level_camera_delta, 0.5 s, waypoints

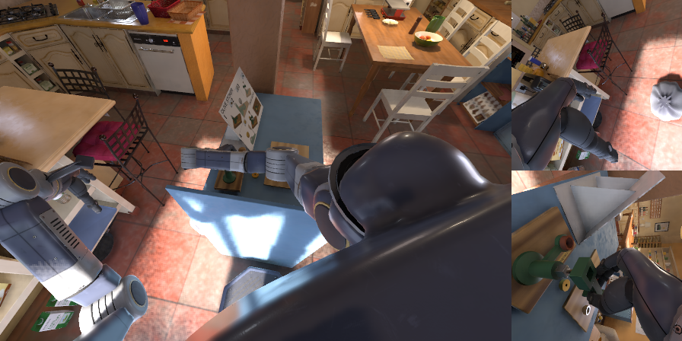R -91 651 480, 60 80 -5, 8 0 100, 13, tips 14 33 124, 23 60 125, 6 60 125, -10 43 56, -22 42 51. L -451 454 233, 0 100 0, 58 0 -81, 96, tips 15 12 123, 21 -106 124, 4 -106 125, -13 -107 122, -28 -104 102. Base. Head -36 56. Camera 1663, 0 83 56, 100 0 0

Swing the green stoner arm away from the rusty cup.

R500510500503503499487t500520493i499489496m501489495r500500500l501499501 L500500500500500500500 B500500500 E500500
